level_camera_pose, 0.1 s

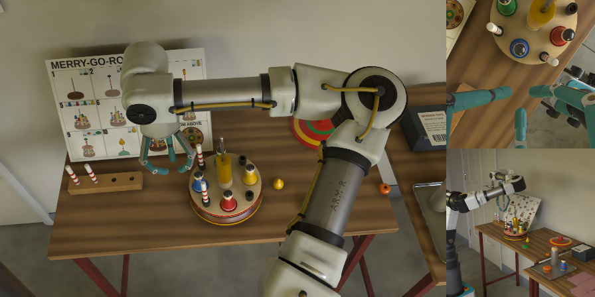R -148 769 505, 2 100 -1, 11 -2 -99, 25, tips 0 -19 200, 16 9 199, -16 9 199. Base. Camera 979, -4 81 58, 100 4 0
R463692376502600499511498401025t500500500i500500500m500500500 B500500500

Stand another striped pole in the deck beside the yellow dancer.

R446694381501600500511500401025m501500500
